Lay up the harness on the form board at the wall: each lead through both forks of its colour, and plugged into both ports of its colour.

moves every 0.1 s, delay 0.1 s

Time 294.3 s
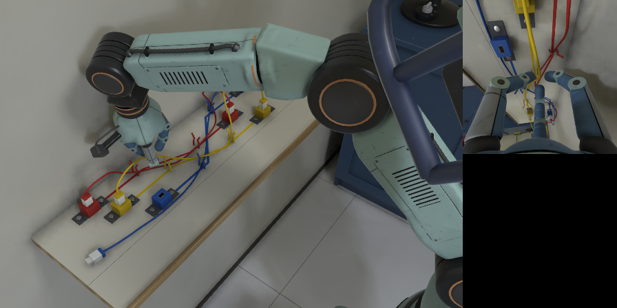C544 R461664415507597524468480592017t500483646i515508647m486508647e539592374

R501502501t500505500i495498500
Rt500503499i496498498m504498498
Rt500512494i485492491m515491491
Rt500503499i496498498m504498498
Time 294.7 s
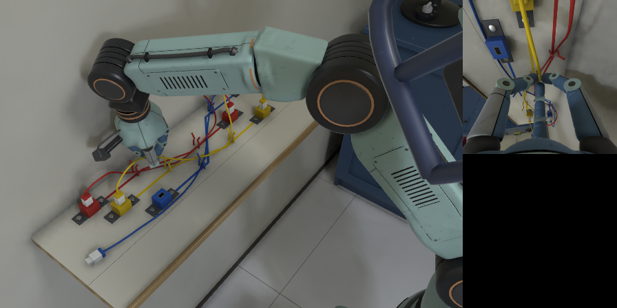C544 R461666415508597525468479592005t500489646i509505646m491505646e539592374

Rt500508497i490494495m509494495
Rt500514492i483490488m516490488
Rt500515491i482489487m517489487
Rt500513493i485491490m514491490
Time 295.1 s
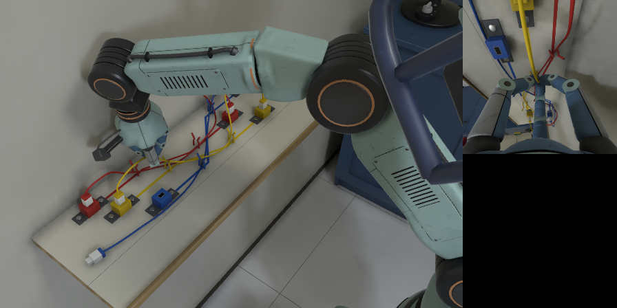C544 R461666415508597525468479592000t500491645i506504645m495504645e539592374

Rt500511494i486492491m512492492
Ri487492491
Rt500509495i488493493m510493493
R500503500i489493493
R500506500t500508496i490494494m509494494
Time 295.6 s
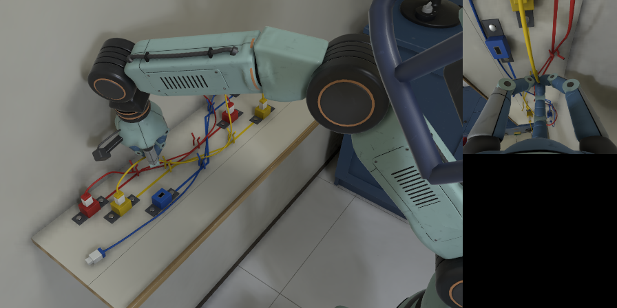C544 R461666415507597525468479592000t500491645i506504645m495503644e539592374

R500511499500496498500
R499515497501491495500m508494495
R499515495503484491500t500508496i491494494m508495495
R499513493503479488500t500507496i491494495
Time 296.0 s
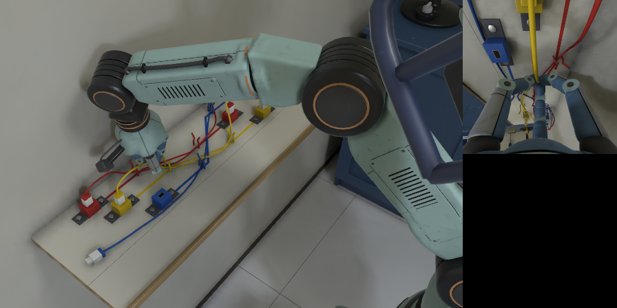C544 R461671415510596527458480589000t500491646i506504645m495503644e537593374

R498511494503479488500i491495495m507495495
R496512495502482489500t500506497i493496496m506496496
R496510495501489493500t500504498i496498498m502498498
R496507495t500502499i498499499m501499499
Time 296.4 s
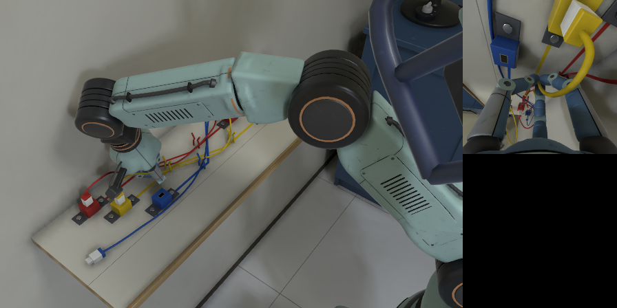C544 R460676412517592534432486572000t500491646i506504645m495503645e533597372

R498503496
Ri497498499
hold
hold
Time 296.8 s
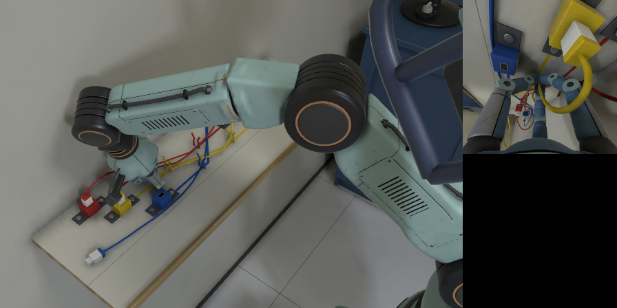C544 R460678411517592535431487571000t500490646i507504645m494503644e531598372

hold
hold
hold
hold
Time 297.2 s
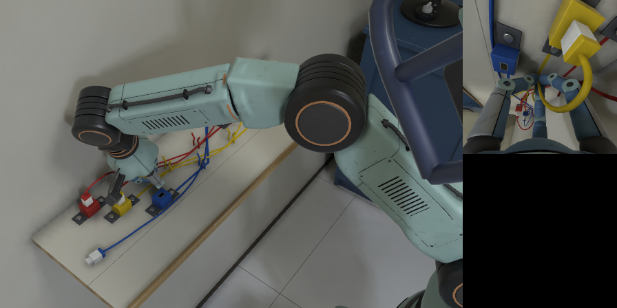C544 R460678411517592534431487571000t500490646i507504645m494503644e531598372

hold
hold
Ri498499499
Rm501499500
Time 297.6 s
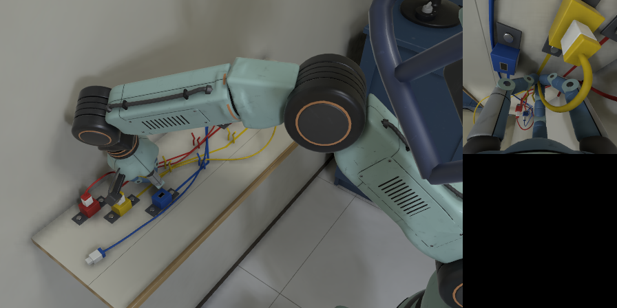C544 R460678411517592534431486571000t500490646i507504645m494503644e531598372

hold
hold
hold
Rt500502499i499500499m499500500
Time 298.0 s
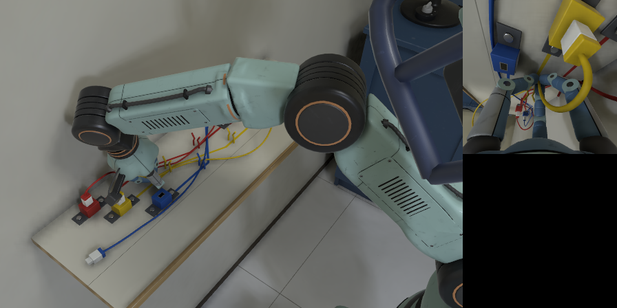C544 R460678411517592534431486571000t500490646i507504645m494503645e531598372

Rt500496500i505503500m494503501
Rt500490500i511506501m488507502
Rt500488500i512507501m487507502
hold
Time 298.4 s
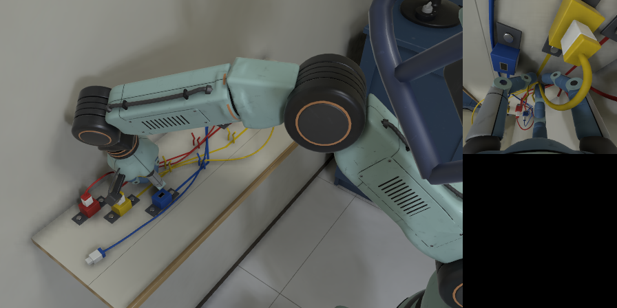C544 R460678411517592534431486571015t500483646i513507646m487507646e531598372

Ri506504501
R499500500500500499500t500497501i505503502
hold
Ri505502502
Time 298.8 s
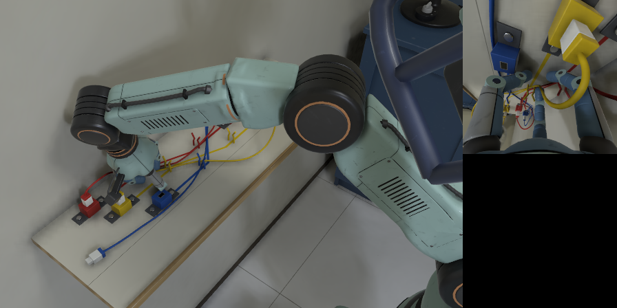C544 R459677411518592534431487571028t500477647i518511646m480511647e531598372

Rt500501500
R500499500i505502502
R500497500
R500493500i505502502
R500488500i501500500
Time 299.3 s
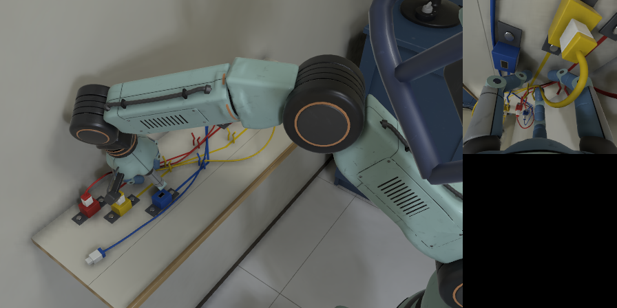C544 R459677411518592534431487571031t500477647i521512647m480511647e531598372

R500481500i498499499
R500474500
R503470501500500501500i498499499
R507470502499499501500
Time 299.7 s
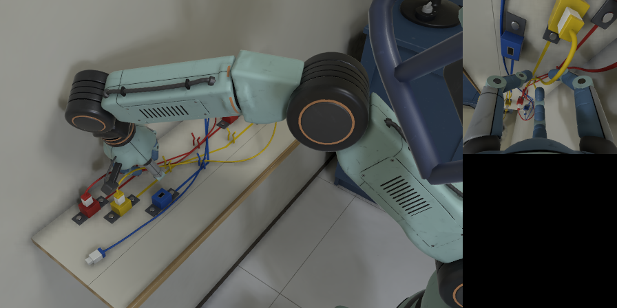C544 R459669411518592534431487571031t500477647i521512647m480511647e532597371

R517475505497499502500
R529483510494498503500
R542491514492496505500
R553498518490494507500
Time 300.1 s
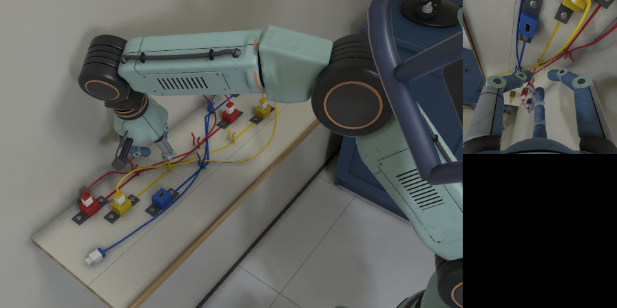C544 R467658413514594530430488570030t500477647i521512647m480511647e542589372

R561502520488494509500
R563503521488494509500
R558503519489494508500
R550503516490494507500
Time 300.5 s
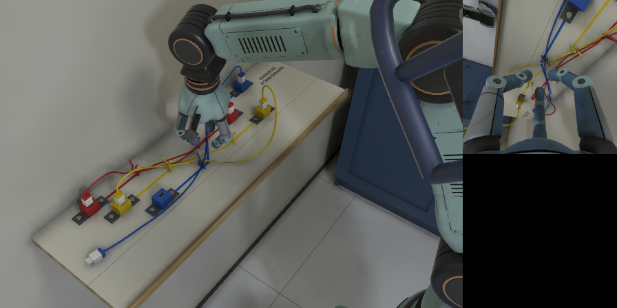C544 R491658421499599515425490565030t500477647i520512647m480511647e565575370

R537502512492495506500
R524501508495497504500
R512501505497499502500
R504500502
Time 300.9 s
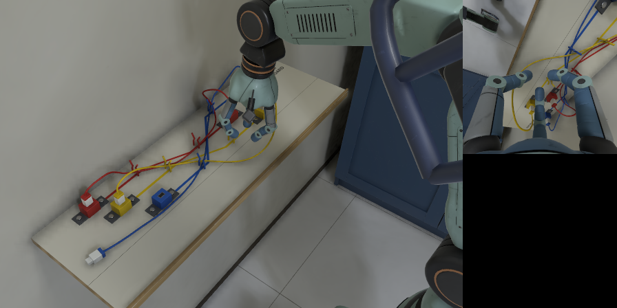C544 R508659427489599503422489561030t500477647i520512647m480511647e575572367

hold
hold
hold
hold
R503505500499499501500t500505500i496498500m505498500
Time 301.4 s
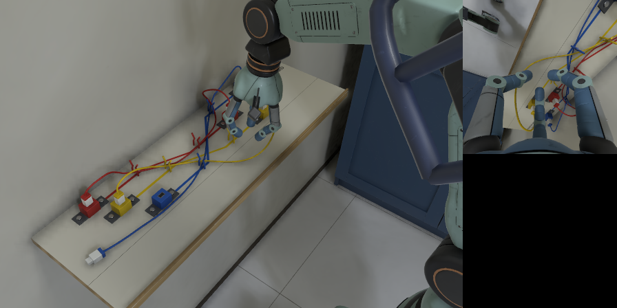C544 R509659427488599502422490561030t500477647i520512647m480511647e575572367

R507511500498498503500
R512517499497497505500t500505500i496498500m505497500
R514521499497496505500t500505500i496498500m505497500
R512522500498497503500t500505500i496498500m505497500
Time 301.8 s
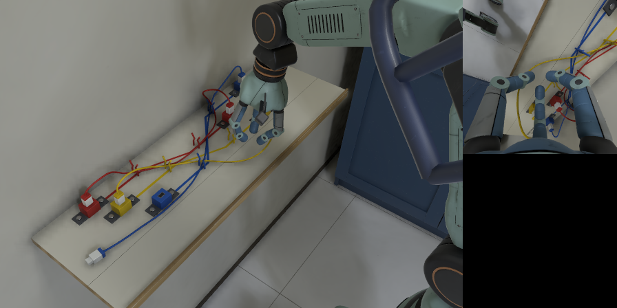C544 R512664427484599498421488559021t500482647i517510647m484509647e576572366

R509521501499498502500t500505500i496497500m505497500
R506516502t500505500i496497500m504498500
R504510502500500500500i496497500
R502505500t500502499i497499499m504498498
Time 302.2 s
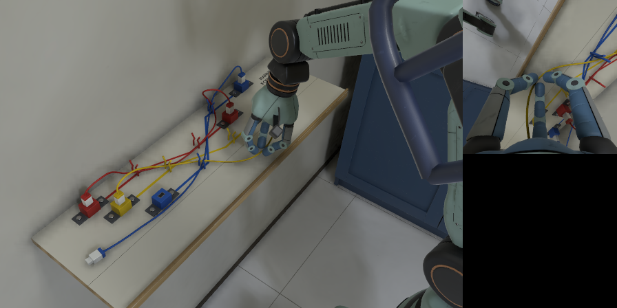C544 R516672427480598496419486557009t500488647i513507647m490506647e576572368

Rt500501500i497499500m501499500
hold
hold
hold
hold
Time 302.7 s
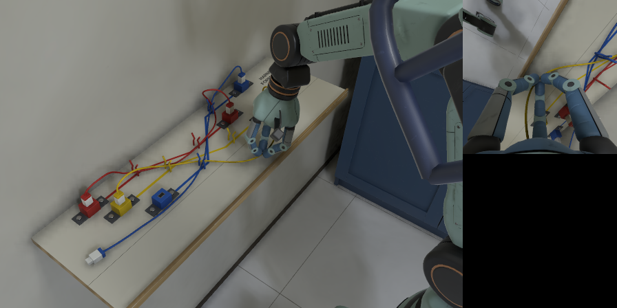C544 R517674427481598496419486557004t500490647i509505647m491505647e575572368

hold
Rt500494500i505503500m495503500
hold
Ri504502500
Rm498501500
hold
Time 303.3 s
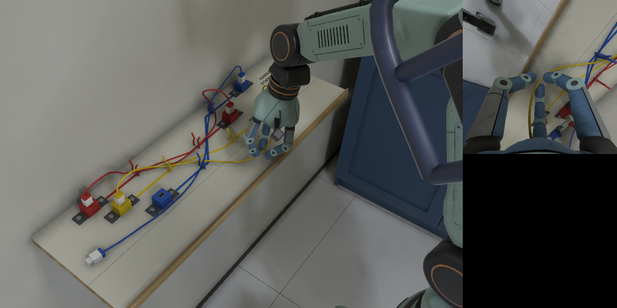C544 R517673427481598496419486557014t500485647i513508647m487508647e575572368

hold
R500501500499500502500
R501502501498499505500
R502504501496499508500
R503506501494498511500
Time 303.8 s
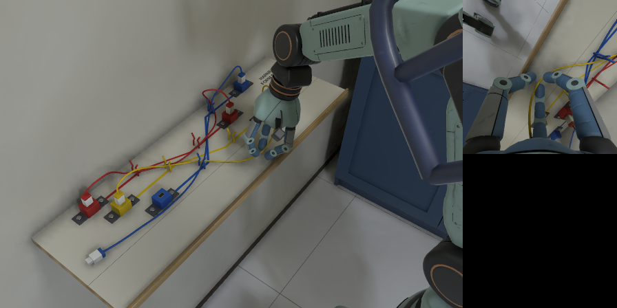C544 R517674427477597495419484557015t500484647i513508647m487508647e575572368

R503505501495498510500
hold
hold
R499500500500500500500
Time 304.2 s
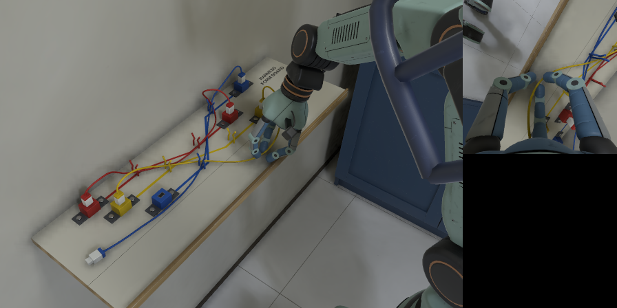C544 R517676428466593488421478557015t500484647i513508647m487508647e575572370

hold
Rt500506500i495497500m505497500
hold
Rt500502499i498499499m503499499
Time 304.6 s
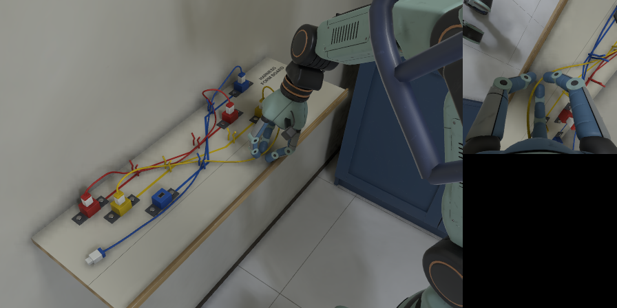C544 R517676428466593488421478557013t500486647i512507647m487507647e575572370

Rt500507497i491495495m510494495
Rt500501500i499499500m501499500
Rt500502499i497498499m504498498
Rt500507496i492495495m510494494
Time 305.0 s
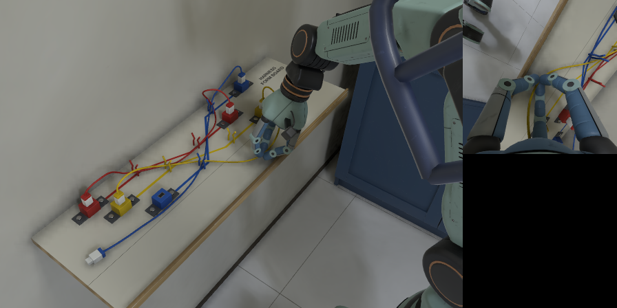C544 R517676428466593488421478557000t500491646i506503645m493505646e575572370

Rt500510495i489494493m513492492
Rt500508496i492495495m510494494
Rt500507497i493496496
Rt500506497i494496496m508495495
R500498501t500505498i495497497m507495496
R499494502t500504498i496497497m506495496
R498488504i496497498m506496497
R496482507500500501500t500503498i497498498m505496497
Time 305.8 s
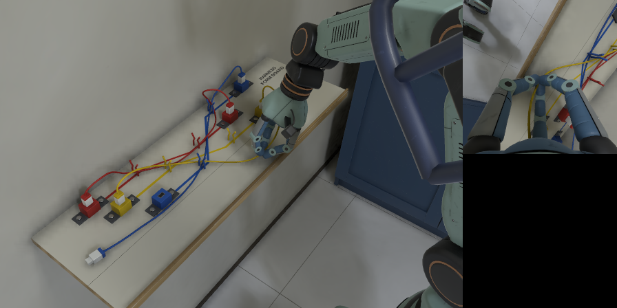C544 R517674428466593488420478556000t500492646i505503645m494505646e575572370

R494479510500501503500t500503499i498498499
R494479513499502505500t500503499m504497498
R493482517499502505500
R492488519500502505500i498499499
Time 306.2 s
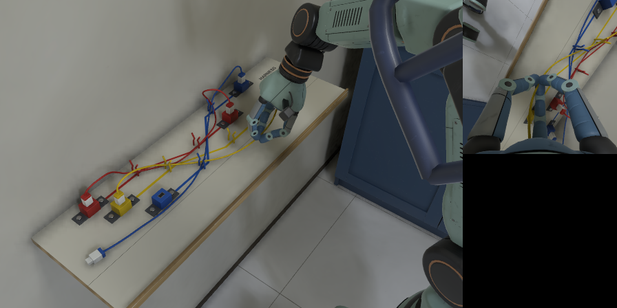C544 R515666432462592488422475558000t500492646i505503645m493505646e576572370

R490493520500501504500t500502499i499499499m503498498
R490498520t500501500i500499500m502498499
R491500517i500500501
R494501511i501500501m502498499
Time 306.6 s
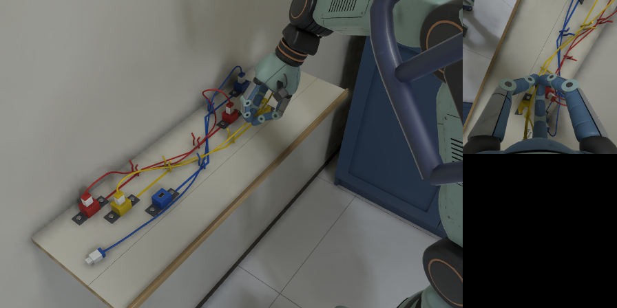C544 R510662441457589488424471559000t500491646i506503645m493505647e573574375

R496501507
R498500503500501501500
Rm502498499
hold
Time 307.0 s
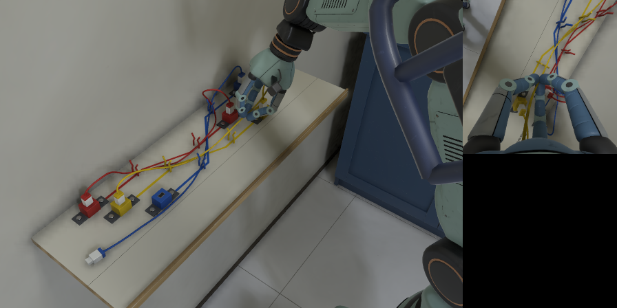C544 R508662444456589488425471559001t500491647i507504646m492505647e572576378

hold
hold
R500504501
R499508502500499499500
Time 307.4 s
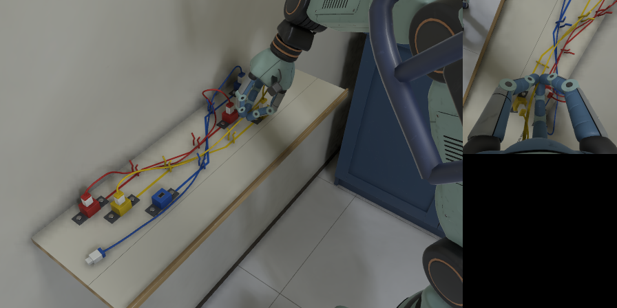C544 R508662444456589489425471560002t500491647i507504646m492505647e572576378

R499512503
R500515503
R501515502500501500500
R503515502500503501500
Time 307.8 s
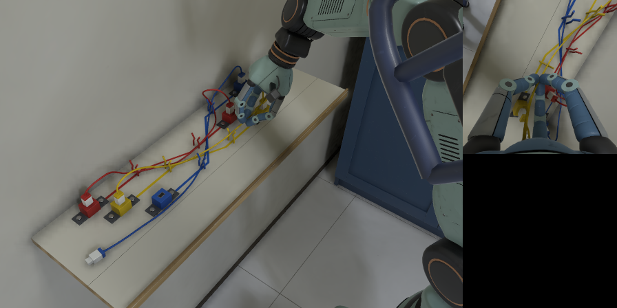C544 R508668446457589488424472559002t500491647i507504646m492505647e570577381

R505515500500506501500
R506513498500510502500
R508512495499514503500
R509510493499516503500
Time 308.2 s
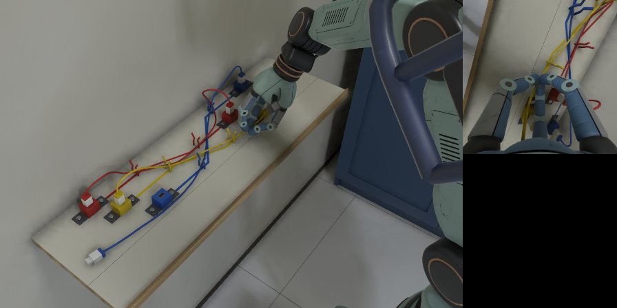C544 R510674445454588493433470568002t500491647i507504646m492505647e571577381

R507507493499514503500
R505504495499510503500
R503502498500505501500
R501501499500502500500
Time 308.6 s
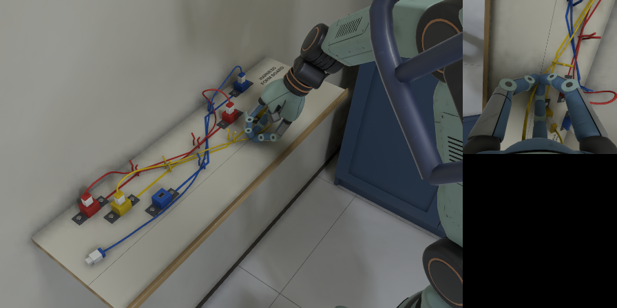C544 R513677443449586501448469579001t500491647i507504646m492505647e573575376

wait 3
Rt500504498i496498498m506496497
Rt500508496i492495495m510494494
R499499500t500511494i487493492m515491491
Rm514491491
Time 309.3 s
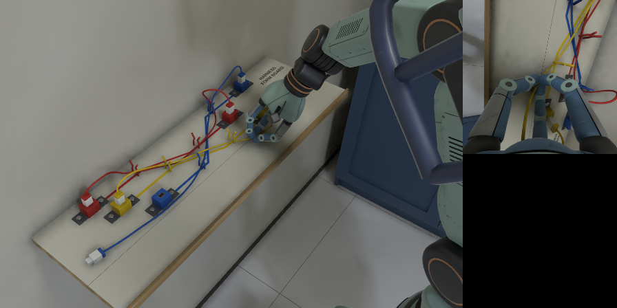C544 R513677443450586501448469580000t500492646i505503645m494505647e573574376

R496500500
R494500499
R492500499
R492500499500500501500
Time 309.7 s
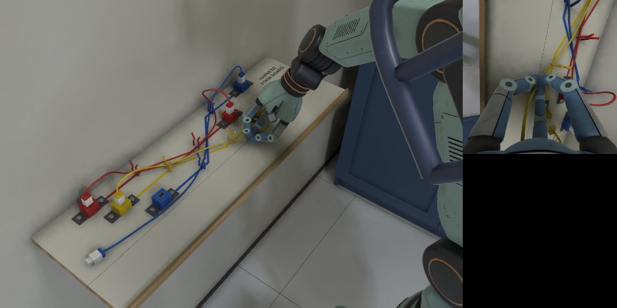C544 R511677443450586501448469580000t500492646i505503645m494504646e573574376

R493500499
R495500499
hold
hold
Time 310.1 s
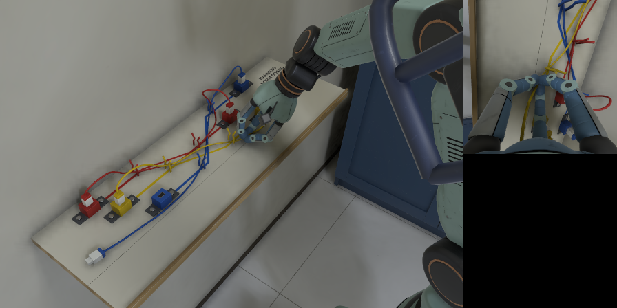C544 R509677442449586501448469580000t500492646i505503645m494504646e572575376

hold
Rt500508496i491495494m511493493
Rt500499499i500500498m501498497
Rt500489500i511506500m491504499
Rt500486501i514508502m487507501
Rt500487501i514508503m488507501
Ri509505502m493504501
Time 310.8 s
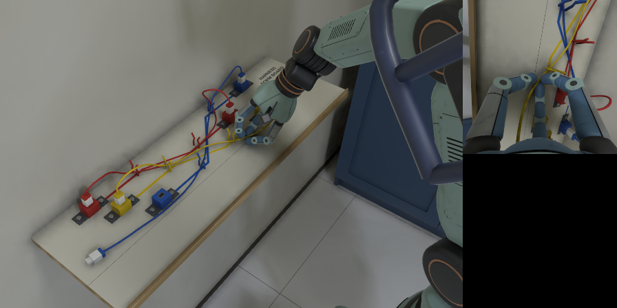C544 R509677442449586501448468580014t500484646i512507645m487507646e572575376

Rt500494501i507503501m498501500
Ri506501501
R500501499t500495502
Ri503499500m501499499
R501501499t500501500i496496498m506497498
R501500499t500505498i491493496m510495496
